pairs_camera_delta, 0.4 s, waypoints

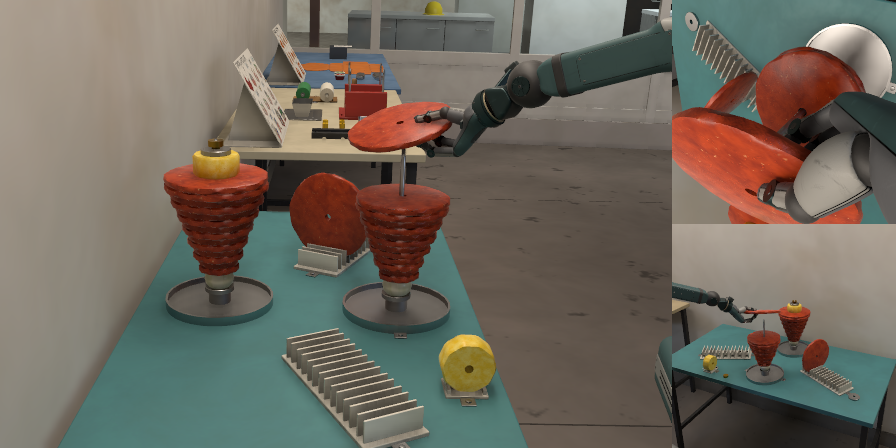R 155 -177 1440, -84 -22 50, 6 87 49, 8, tips 16 35 124, 25 56 124, 4 59 125. Base. Camera 665, 2 -95 -31

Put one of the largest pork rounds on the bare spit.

position x=+7 y=+13 z=+18 rotation rx=-1.0 ry=+1.5 rz=+7.5 grip=-8 thumb thumb_x=+4 thumb_y=+30 thumb_z=-14 index index_x=-6 index_y=-19 index_z=-9 middle middle_x=+1 middle_y=-11 middle_z=-5 | base forward=+0 left=+0 turn_left=+0.0
